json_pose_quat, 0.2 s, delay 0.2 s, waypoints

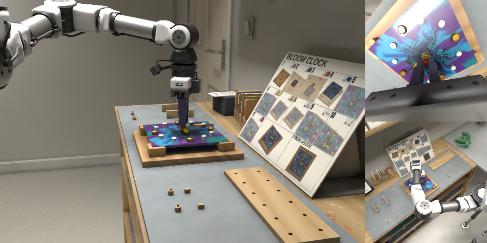R 707 -93 913, 0 1 -100, 81 59 1, 12. Base. Camera 42 -823 1182, 65 71 -27, 74 -67 0
{"arm": {"position": [0.707, -0.093, 0.913], "rotation": [0.000, -0.453, -0.891, -0.003], "gripper": 0.012}, "base": [0.000, 0.000, 0.000]}

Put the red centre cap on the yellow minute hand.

{"arm": {"position": [0.707, -0.093, 0.912], "rotation": [-0.002, -0.451, -0.893, -0.002], "gripper": 0.023}}
